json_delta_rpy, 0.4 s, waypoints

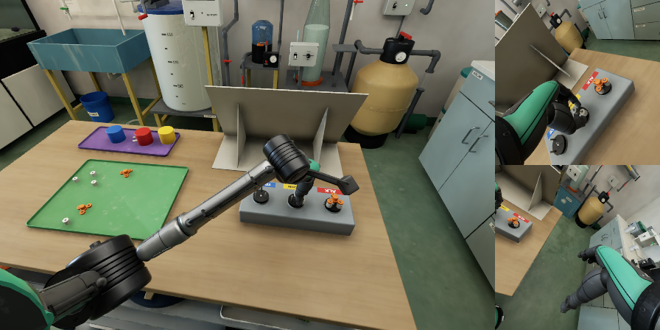R 381 -321 257, -1 0 -100, 100 0 -1, 96, tips 15 -12 123, 21 106 124, 4 106 125, -13 107 122, -28 104 102. L 506 17 90, 3 0 -100, -97 25 -3, 11, tips 16 -28 124, 16 -65 126, 7 -44 67, -10 -42 60, -22 -41 54. Base. Head 17 39. Camera 103 25 531, 71 23 -67, 30 -96 -1

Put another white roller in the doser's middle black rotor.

{"right": {"position": {"x": -0.1, "y": 0.1, "z": 0.1}, "thumb": {"thumb_x": -0.1, "thumb_y": 0.0, "thumb_z": 0.0}}, "left": {"position": {"x": -14.4, "y": 155.2, "z": 25.0}, "rotation": {"roll": 0.1, "pitch": 0.5, "yaw": 4.6}, "grip": 0.17, "thumb": {"thumb_x": -0.6, "thumb_y": 3.1, "thumb_z": -0.6}, "index": {"index_x": -0.2, "index_y": -2.8, "index_z": -0.3}, "middle": {"middle_x": 0.0, "middle_y": 0.2, "middle_z": 7.3}, "ring": {"ring_x": -0.5, "ring_y": 1.1, "ring_z": 5.3}, "little": {"little_x": -0.3, "little_y": 0.5, "little_z": 3.8}}, "base": {"forward": 0.1, "left": 0.0, "turn_left": 0.0}}
